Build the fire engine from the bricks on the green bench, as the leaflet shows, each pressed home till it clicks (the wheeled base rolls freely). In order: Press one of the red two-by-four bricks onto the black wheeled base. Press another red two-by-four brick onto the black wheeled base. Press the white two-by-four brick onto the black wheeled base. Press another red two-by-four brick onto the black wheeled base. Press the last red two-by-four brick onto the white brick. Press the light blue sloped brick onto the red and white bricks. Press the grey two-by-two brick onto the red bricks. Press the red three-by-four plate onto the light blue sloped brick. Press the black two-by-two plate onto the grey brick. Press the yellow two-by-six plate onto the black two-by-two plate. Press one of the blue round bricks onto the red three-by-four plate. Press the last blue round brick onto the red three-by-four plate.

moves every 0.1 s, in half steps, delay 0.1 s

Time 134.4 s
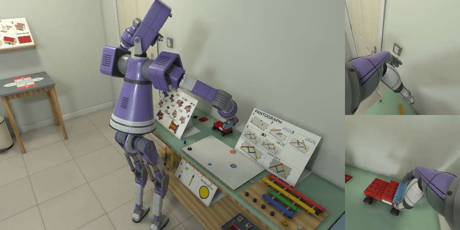C529 R603727626479593531583500556058t515510624i524583625m507583625r490543555e569638544 L484597733576565499504495400096t515512623i521394624m504394625r487393622e403625698

R500506500
R502504502500498500500
R502504502
R500502500500498500500
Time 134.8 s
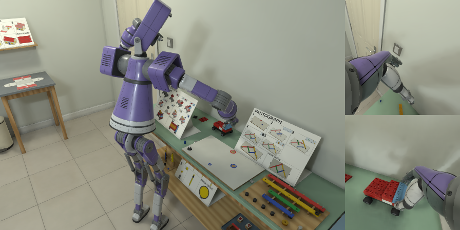C529 R603728627479593531582500557058t516510624i524583625m507583625r490543555e569638544 L484597733576565499504495400096t515512623i521394624m504394625r487393622e403625698

R498502498t500528495
R498502498500504500500
R500502500500508500500
hold
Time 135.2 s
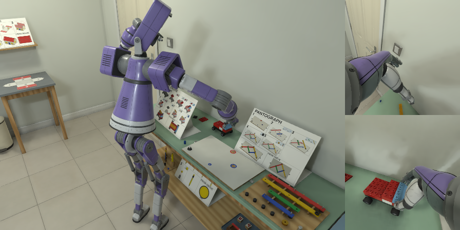C529 R603728627479593531583500555058t515510624i524583625m507583625r490543555e569639544 L484597733576565499504495400096t515512623i521394624m504394625r487393622e403625698

R498502500
R500504500500498500500
hold
R502502498500498500500
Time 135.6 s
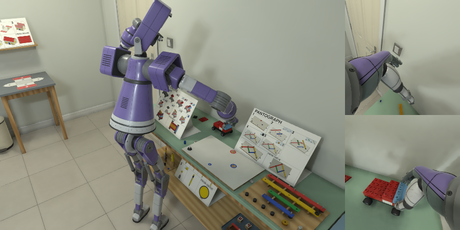C529 R603728627480593531584500555058t515510624i524583625m507583625r490543555e569639544 L484597733576565499504495400096t515512623i521394624m504394625r487393622e403625698

hold
R500504500
hold
hold
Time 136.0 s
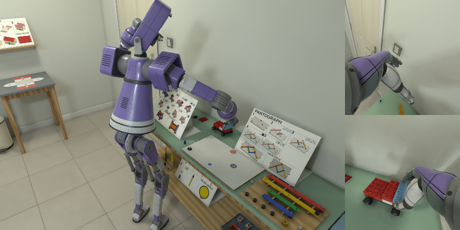C529 R603728627480593532583500555058t515510624i524583625m507583625r490543555e569639544 L484597733576565499504495400096t515512623i521394624m504394625r487393622e403625698

hold
R498510500t502540490i499481497m499481495r500500501
R498516498t503547486i499477497m499477494
R498520496t503548485i498477496
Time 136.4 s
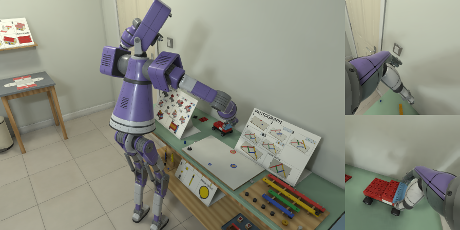C529 R603728627480593532583499555057t515511624i524583625m507583624r490543556e569639544 L483597733576565499504495400096t515512623i521394624m504394625r487393622e403625697

R496524496
R496530496t504547485i497476496r500500499
R496532494496500502500
R496528494
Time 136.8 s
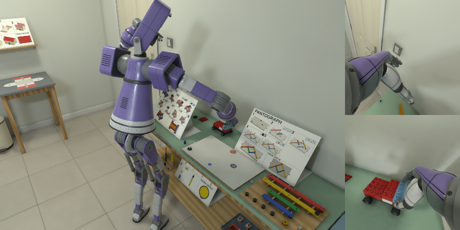C529 R603729627480592533583499556057t516511624i524583625m507583624r490543556e568640544 L483598733576565499504495400096t515512623i521394624m504394625r487393622e403625697

R496528494
hold
hold
hold
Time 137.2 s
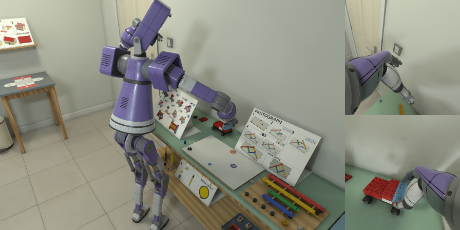C529 R603729627479592532583499556057t517511624i524583625m507583624r490543555e568640544 L483598733576565499504495400096t515512623i521394624m504394625r487393622e403625697

R498514498t501525496i499488499m499488498
R500500502t499500500i500499500m500499500
R500500502t500499500i500501500m500501500
Rt500499500i500501500m500501500
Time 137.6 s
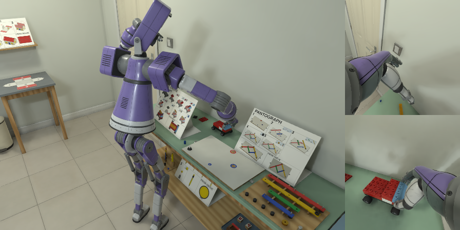C529 R603729627479593531583500556060t516509624i524584625m507584625r490543555e569639544 L484598733576565499504495400096t515512623i521394624m504394625r487393622e403625698

R498500500t500499500i500502500m500502500
Rt500499500i500503500m500502500
Rt500491499i499509500m500509500r500498504
Rt499492500m499509501r500499505
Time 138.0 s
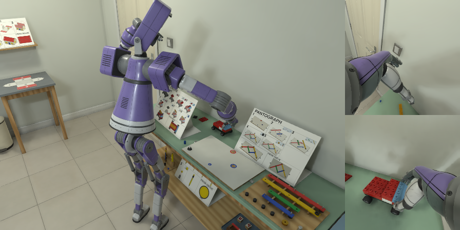C529 R603729627479593531583500555065t516507624i524588625m507587625r490543555e569639544 L484597733576565499504495400096t515512623i521394624m504394625r487393622e403625698

Rt499495500i500503500m499505500r500499506
Rt499500500i500498500m499499500r500499506
Rm500497500r500499505
Rt500501500
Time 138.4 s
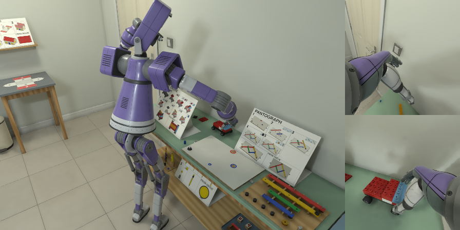C529 R603729627479593531583500555076t515501624i524592625m506593625r490541563e569639544 L484597733576565499504495400096t515512623i521394624m504394625r487393622e403625698

hold
Rr500500501
R500498500t500505500i500497500m500497500
R500484500t500510500i500491500m500492500
R502466500500502500500t500513500i500487500m500488500
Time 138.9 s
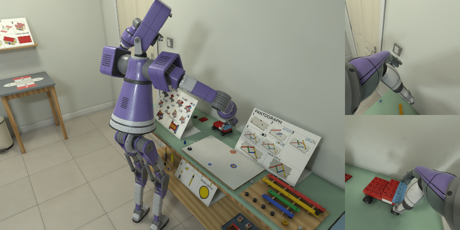C529 R603728627479593531583500555067t515506624i524588625m507588625r490541566e569638544 L484597733576565499504495400096t515512623i521394624m504394625r487393622e403625698

R510446496494510506500t500502500i500499500m500499500
R518440490484522512500t500513499i500495500m500495499r500500499
R522446488480534516500t502528494i499487498m499487497r500500497
R518464488478542518500t499500500i500498500m500498500r500499500
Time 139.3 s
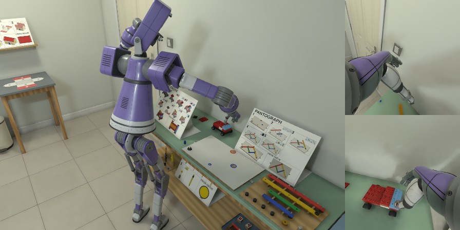C529 R606716625477594526590511541039t516524623i523577625m506578624r490541565e571630542 L484597733576565499504495400096t515512623i521394624m504394625r487393622e403625698

R516480490480548514500t499494501i500500501m500501501
R512494492484550508500t499487503m500503502r500500502
R514508494486554502500t500496501
R518518494490556496500
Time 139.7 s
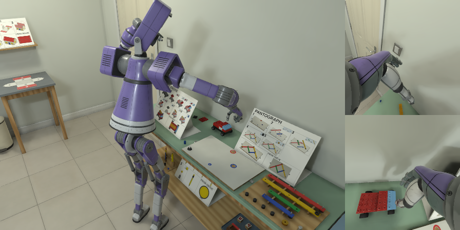C529 R609714623479595523598521503046t515517624i523577626m506578625r490540566e572632546 L484597733576565499504495400096t515512623i521394624m504394625r487393622e403625698

R522526492494554490500
R526530490496554488500e498532536
R530534490498552486500
R536536490500552482500
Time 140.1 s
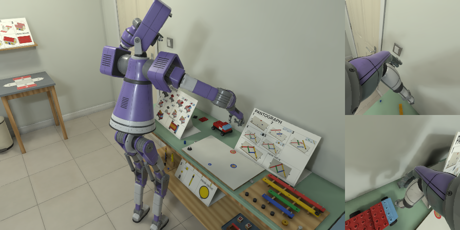C529 R616720621497597526592513463046t515516624i523577626m506578626r490540566e571639553 L484597733576565499504495400096t515512623i521394624m504394625r487393622e403625698

R540540488500552480500
R544540488504552480500
R542536488506546482500
R540536488506540484500
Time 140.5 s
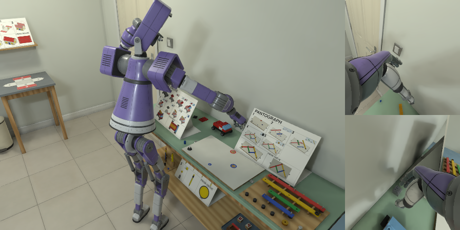C529 R625728618519595525573503432046t515516624i523577626m506578626r490540566e569648563 L484597733576565499504495400096t515512623i521394624m504394625r487393622e403625698

R532534490504530488500e488524544
R520528494502518490500e494512536
R510514496502510494500e498504520
R504504500
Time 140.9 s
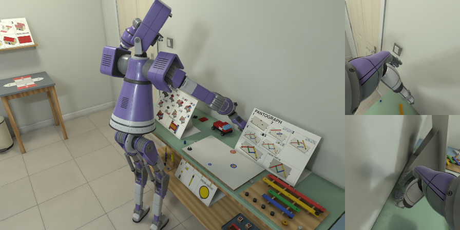C529 R631733617530593523562500421046t515516624i523577626m506578626r490540566e567652570 L484597733576565499504495400096t515512623i521394624m504394625r487393622e403625698

hold
hold
hold
R500512500498496500500
R500524500498492500500e500500512
